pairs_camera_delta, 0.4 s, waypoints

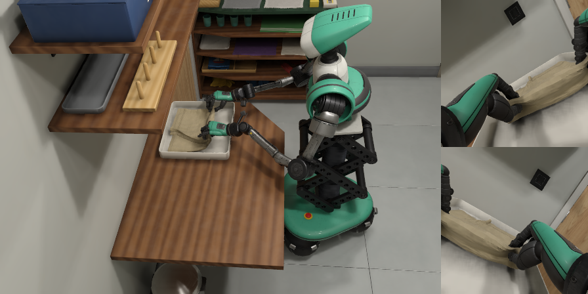R -51 -193 2283, -56 65 52, -83 -45 -33, 4, tips 12 31 123, 21 47 125, 4 53 124, -13 49 121, -28 88 109. L -67 -63 2159, -52 43 74, 83 46 31, 4, tips 17 -33 123, 22 -49 125, 4 -54 123, -13 -48 122, -27 -85 110. Base. Camera 1552, -7 -70 -71

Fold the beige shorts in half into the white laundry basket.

R: position x=+24 y=+13 z=+10 rotation rx=+0.7 ry=-3.3 rz=+3.1 grip=-4 thumb thumb_x=+6 thumb_y=+28 thumb_z=-12 index index_x=-2 index_y=-17 index_z=-8 middle middle_x=+1 middle_y=-5 middle_z=-3 ring ring_x=+0 ring_y=-1 ring_z=-1 little little_x=+1 little_y=+0 little_z=+0 | L: position x=+23 y=+13 z=+10 rotation rx=+1.0 ry=-3.5 rz=+2.7 grip=-4 thumb thumb_x=+2 thumb_y=-26 thumb_z=-11 index index_x=-3 index_y=+19 index_z=-9 middle middle_x=+0 middle_y=+2 middle_z=-1 ring ring_x=+1 ring_y=+0 ring_z=-1 | base forward=+0 left=+0 turn_left=+0.0
